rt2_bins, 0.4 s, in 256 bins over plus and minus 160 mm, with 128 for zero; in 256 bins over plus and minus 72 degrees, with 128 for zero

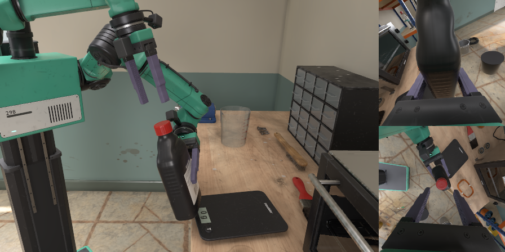R 506 118 325, 23 17 -96, 97 6 25, 60. L 557 151 125, 62 -69 -36, -78 -55 -29, 57. Camera 987 -247 491, -66 66 -36, 70 71 1

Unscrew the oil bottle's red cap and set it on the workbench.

0 128 128 127 128 128 128 64 128 128 128 128 128 128 107
